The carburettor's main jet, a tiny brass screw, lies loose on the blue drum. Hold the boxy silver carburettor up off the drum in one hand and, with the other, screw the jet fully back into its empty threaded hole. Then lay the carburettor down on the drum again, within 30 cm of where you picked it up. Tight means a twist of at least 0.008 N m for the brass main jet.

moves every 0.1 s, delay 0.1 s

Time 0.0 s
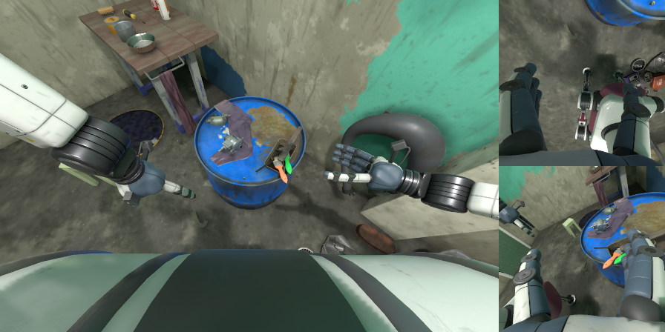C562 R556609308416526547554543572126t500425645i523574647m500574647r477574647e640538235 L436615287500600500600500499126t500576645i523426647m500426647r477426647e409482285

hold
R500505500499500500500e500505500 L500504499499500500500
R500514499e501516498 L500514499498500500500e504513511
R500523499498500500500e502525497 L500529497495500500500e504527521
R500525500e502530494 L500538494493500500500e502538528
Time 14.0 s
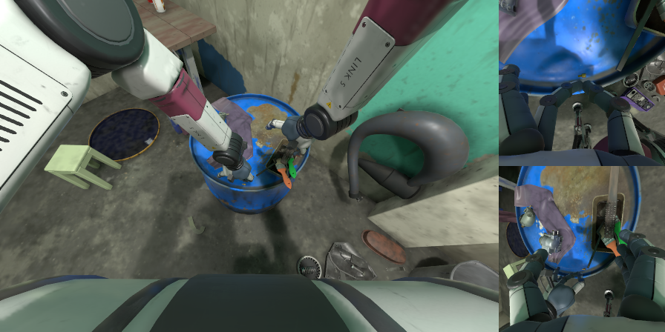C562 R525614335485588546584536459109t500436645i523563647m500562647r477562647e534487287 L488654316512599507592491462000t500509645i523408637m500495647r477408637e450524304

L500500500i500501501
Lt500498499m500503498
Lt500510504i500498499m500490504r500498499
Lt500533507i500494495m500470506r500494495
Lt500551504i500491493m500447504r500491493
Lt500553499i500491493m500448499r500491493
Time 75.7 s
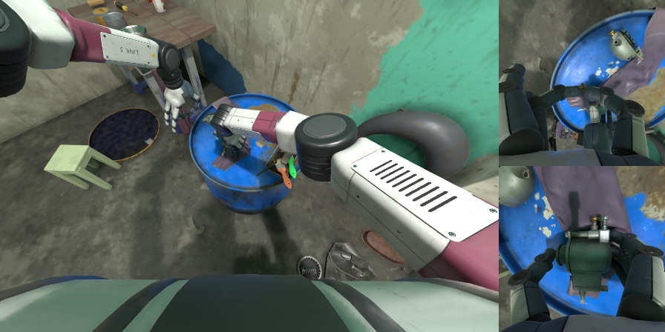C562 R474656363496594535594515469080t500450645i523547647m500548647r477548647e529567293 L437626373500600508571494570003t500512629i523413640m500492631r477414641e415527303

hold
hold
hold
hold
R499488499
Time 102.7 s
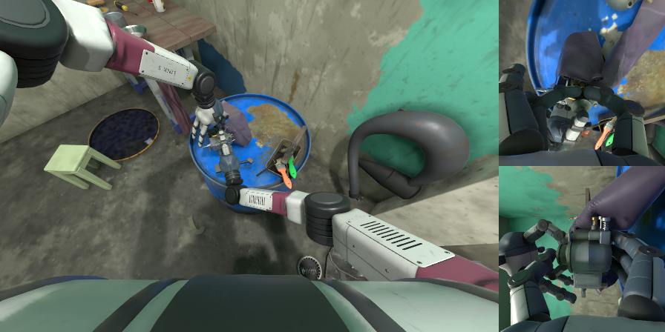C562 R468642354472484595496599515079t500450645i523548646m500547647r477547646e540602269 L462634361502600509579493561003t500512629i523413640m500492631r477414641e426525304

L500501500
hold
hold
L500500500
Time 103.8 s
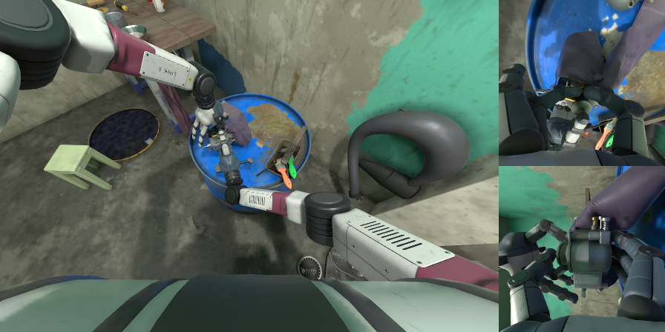C562 R468642354472484595496599515079t500450645i523548646m500548646r477547646e540602269 L462635361502600509579493561003t500512629i523413640m500492631r477414641e426526305

hold
hold
hold
hold
hold
hold
Rm500482498
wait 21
Rt500530497
L501500500
hold
L501501500500502500500
L500500500500508500500
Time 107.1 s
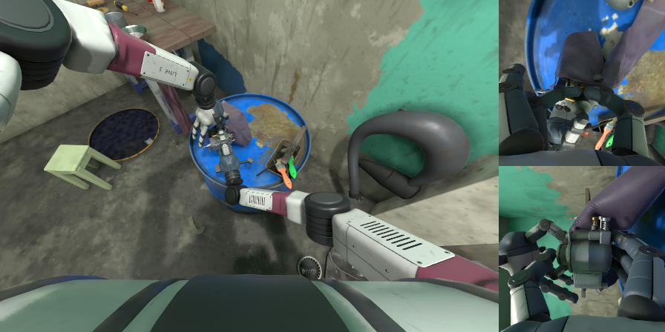C562 R468642354472484595496599515079t500450645i523548646m500548646r477547646e540602269 L462635361502600509579493560003t500512629i523413640m500492631r477414641e427526305

L500500500500514500500
L500500500500518501500
L500500500500519501500
L500499500500519500500
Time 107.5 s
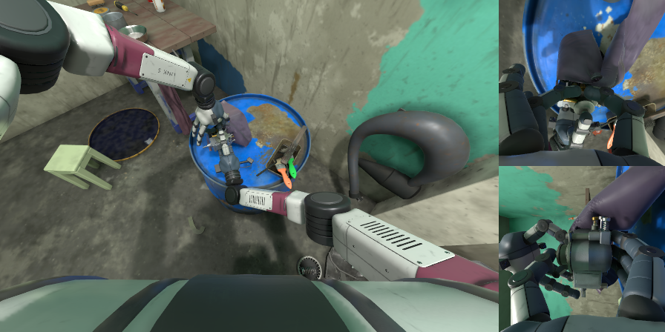C562 R468642354472484595496599515079t500450645i523548646m500548646r477547646e540602269 L462635361503600508591494542003t500512629i523413640m500492631r477414641e424528304

L499499500500518500500
L500500500500518501500
L500500500499517501500
L500500501500511500500
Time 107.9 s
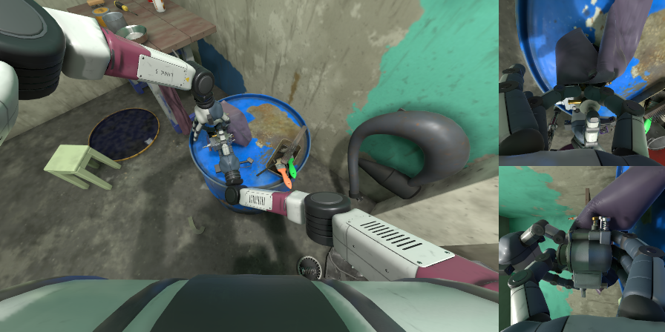C562 R468642354472484595496599515079t500450645i523548646m500548646r477547646e540602269 L462635361504600507599495516003t500512629i523413640m500492631r477414641e422530304

L500500501500504500500
hold
hold
hold
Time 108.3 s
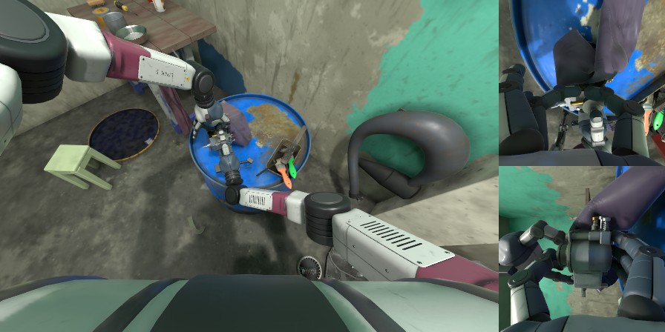C562 R468642354472484595496599515079t500450645i523548646m500548646r477547646e540602269 L462635361505600506599495509003t500512629i523413640m500492631r477414641e422531304

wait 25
Lm500504498
L500499499t500502499i500496498m500499499r500496498
Lt500512500i500490494m500487500r500489493
L500499500t500519500i500486490m500478500r500487491
Lt500519501i500489491m500479500
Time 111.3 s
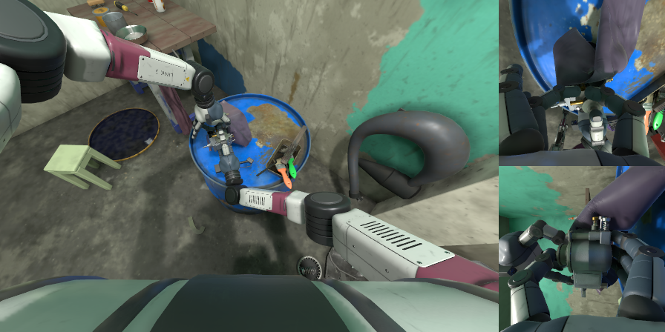C562 R468642354472484595496599515079t500450645i523548646m500548646r477547646e540602269 L462635361505600506599495509014t500518629i523407637m500486630r477406637e422531304

Li500493494m500487500r500494495
Lm500494500r500496496
hold
Lr500498498
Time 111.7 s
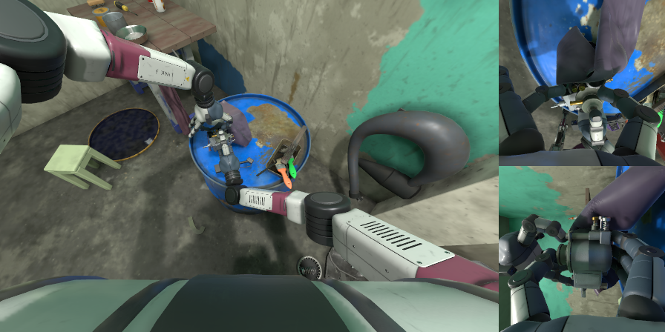C562 R468642354472484595496599515079t500450645i523548646m500548646r477547646e540602269 L462635361505600506599495509046t500533629i523398629m500469630r477399631e422531304

L500498500t500501500
L500496500r500497498
L500495500r500496496
L500494499r500498498
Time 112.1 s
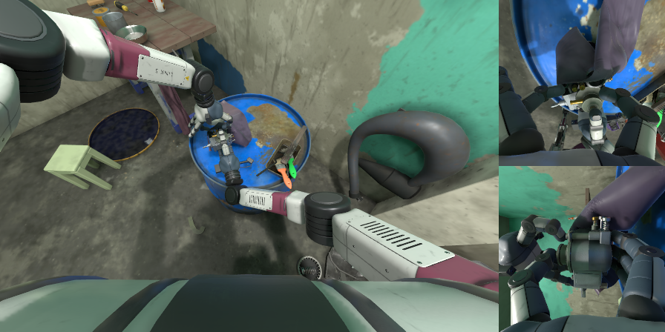C562 R468642354472484595496599515079t500450645i523548646m500548646r477547646e540602269 L462634361505600506599495509048t500534629i523397629m500468630r477399631e422530304

L500494499
L500494500e502493500
L501494500
L501493499
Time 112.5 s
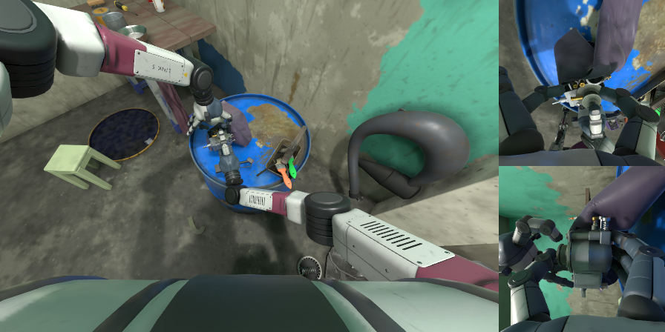C562 R468642354472484595496599515079t500450645i523548646m500548646r477547646e540602269 L462632361505600506599495509048t500534629i523397629m500468630r477398629e422527304

L500493499
L499494500
L500494500
L500494500
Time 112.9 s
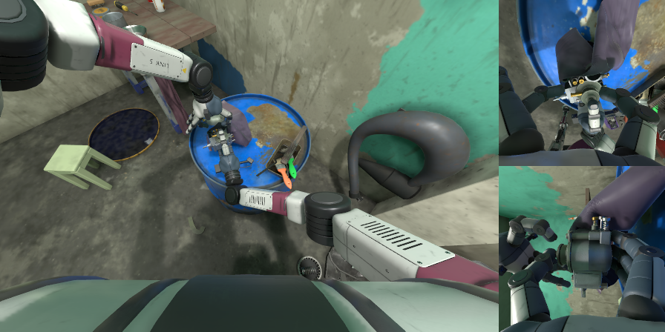C562 R468642354472484595496599515079t500450645i523548646m500548646r477547646e540602269 L462629361505600506599495509048t500534629i523397629m500468630r477398629e422525304

L501496499500497500500
L500498499500493500500
L500499500499489501500
L501500500499486501500
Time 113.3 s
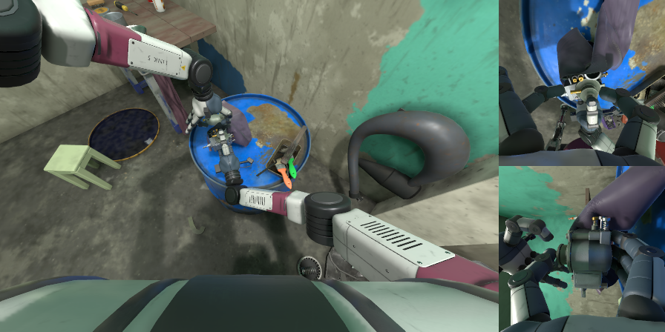C562 R468642354472484595496599515079t500450645i523548646m500548646r477547646e540602269 L462627361504600506599495516048t500534629i523397629m500468630r477398629e422524304

L501500499499484501500
L500500499499483501500
L501500500499483501500
L501500500499483501500
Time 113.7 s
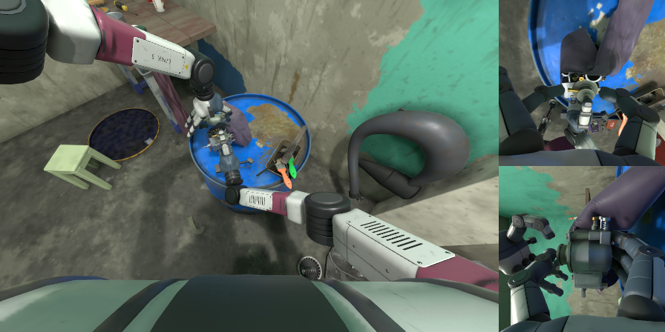C562 R468642354472484595496599515079t500450645i523548646m500548646r477547646e540602269 L463628360501600505592497539048t500534629i523397629m500468630r477398629e425523304

L500499500499485501500
L500499499499488501500
L501500499499491501500
L500500500500494501500
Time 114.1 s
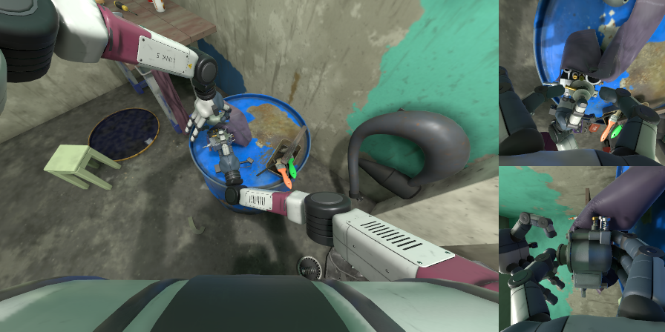C562 R468642354472484595496599515079t500450645i523548646m500548646r477547646e540602269 L463627360499600504582499557048t500534629i523397629m500468630r477398629e427523304

L500500500500497500500
L500499500
hold
hold
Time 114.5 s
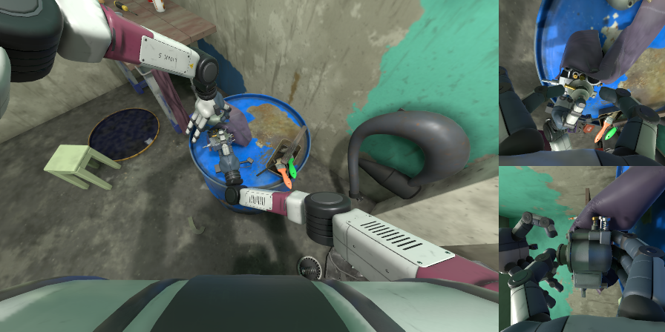C562 R468642354472484595496599515079t500450645i523548646m500548646r477547646e540602269 L463627360499600504579499561048t500534629i523397629m500468630r477398629e428523304

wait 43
Lt500501502m500498502
Lt500509510m500489510
Lt500523516m500474516
Lt500535513m500469513
Lt500528507m500475506
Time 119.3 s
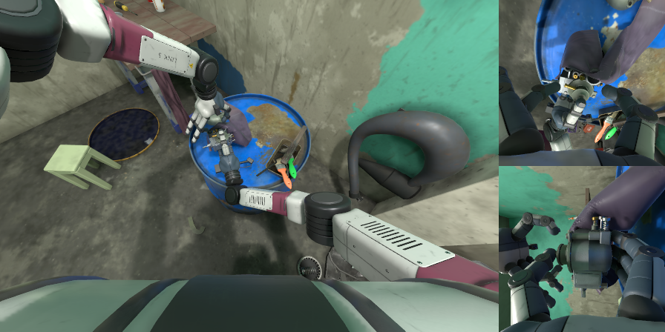C562 R468642354472484595496599515079t500450645i523548646m500548646r477547646e540602269 L463627360499600504579499561081t500548642i523397629m500449644r477398629e428523304

Lm500483501
Lt500510499
hold
Lm500499500
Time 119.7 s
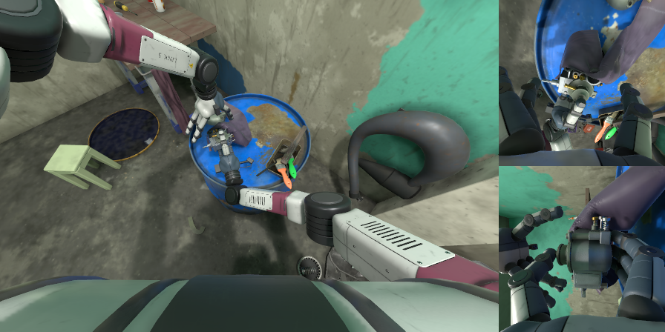C562 R468642354472484595496599515079t500450645i523548646m500548646r477547646e540602269 L463627360499600504579499561126t500573646i523397629m500426647r477398629e428523304

hold
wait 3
Lt500499500m500501500
L499496498500499500500t500491500m500509500
L498493497500497500500t500488500m500512500
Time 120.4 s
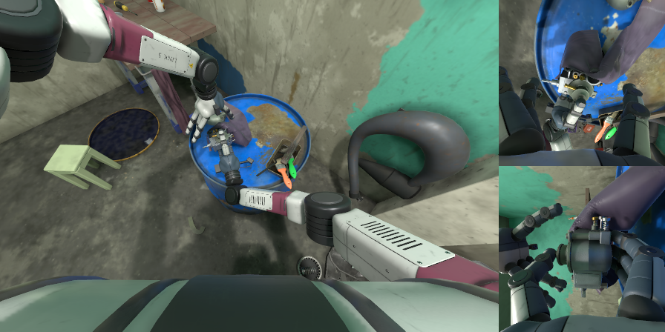C562 R468642354472484595496599515079t500450645i523548646m500548646r477547646e540602269 L463627360499600503579499561126t500575645i523397629m500427647r477398629e427523304

L495494494500494500500t500489499m500511499
L493498492500493500500t500492499m500510499
L492500491500492500500t500493500m500511500
L493499491500492500500t500494500m500512500e498490498
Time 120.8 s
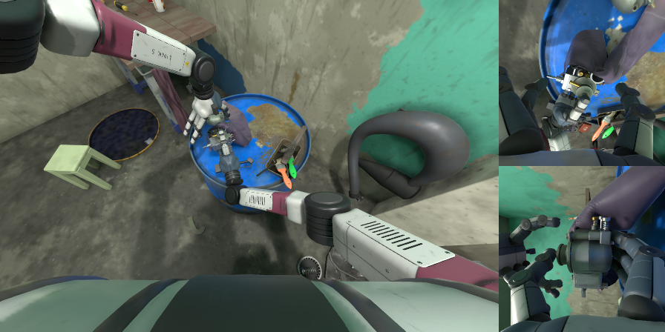C562 R468642354472484595496599515079t500450645i523548646m500548646r477547646e540602269 L460626358498600504574499567101t500562645i523397629m500442646r477398629e425519303

L493499491500492500500t500493500m500512500
L493500492500493500500t500493500m500512500
L495500496500495500500t500492499m500512500
Lt500492499m500512500
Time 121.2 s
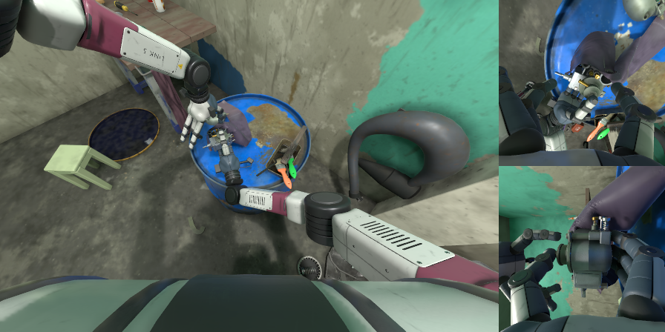C562 R468642354472484595496599515079t500450645i523548646m500548646r477547646e540602269 L457626354498600504566498575080t500554645i523397629m500457647r477398629e424516303

Lt500491500m500511500
Lt500491500m500505500
L501500499t500490500m500504500
Lt500491500
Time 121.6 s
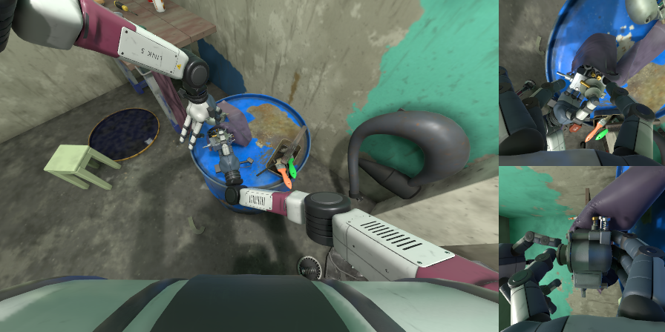C562 R468642354472484595496599515079t500450645i523548646m500548646r477547646e540602269 L457626354498600503565499576060t500545645i523397629m500467647r477398629e424516303

Lt500489500
Lt500498500i500501501m500506499r500501501
Lt500498500i500500501m500501500r500499500
Lt500498500m500501500
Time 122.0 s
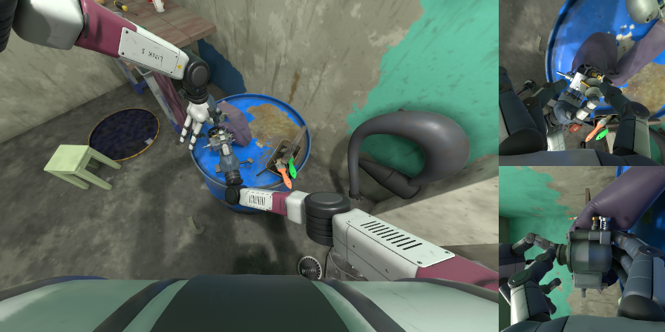C562 R468642354472484595496599515079t500450645i523548646m500548646r477547646e540602269 L457626354498600503565499576048t500537645i523398629m500471646r477398629e424516303

Lt500494499i500502502m500505499r500503502
Lt500499500i500500499m500499500r500501500
Lt500497500i500499499m500497500r500498498
Li500498498r500498498
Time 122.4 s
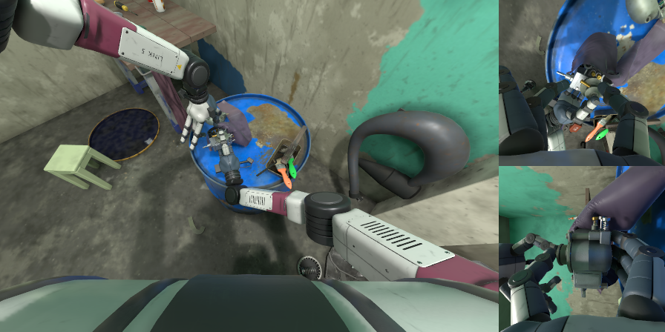C562 R468642354472484595496599515079t500450645i523548646m500548646r477547646e540602269 L457626354498600503565499576044t500534645i523399631m500473646r477402633e424516303

Li500496497
Li500497497r500497498
Li500498498r500497498
Lr500496496
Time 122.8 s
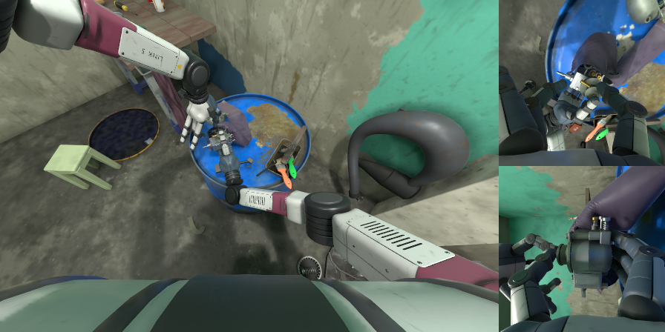C562 R468642354472484595496599515079t500450645i523548646m500548646r477547646e540602269 L457626354498600503565499576045t500532645i523398629m500470646r477401632e424516303

Lr500497497
hold
hold
hold
Lr500496496
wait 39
L500500500500499500500
L501504499500494499500
